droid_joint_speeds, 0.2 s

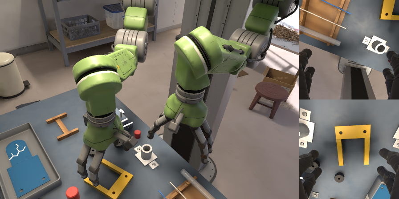R joints -33 24 18 68 124 142 147, 504 78 893, -1 -1 -100, 98 18 -1, 107, tips 19 -61 147, 18 62 147, -18 62 147, -18 -62 147. L joints 0 -54 85 81 119 149 -138, 360 199 943, 0 0 -100, 23 -97 0, 126, tips 18 74 147, 18 -74 147, -18 -74 147, -18 74 147. Torso joints 747. Base. Camera 706 375 1377, -60 -50 -62, -67 74 5

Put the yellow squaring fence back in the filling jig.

[-0.03, 0.23, -0.30, -0.18, 0.35, -0.49, 0.33, 0.15, 0.000, 0.000, 0.000, 0.000, 0.000, 0.000, 0.000, 0.000, 0.000, 0.000, 0.000, 0.000, -0.01, -0.01, 0.00, 0.02, 0.00, 0.00, 0.01, 0.00, 0.000, 0.000, 0.000, 0.000, 0.000, 0.000, 0.000, 0.000, 0.000, 0.000, 0.000, 0.000, 0.001, 0.000, 0.000, 0.00]
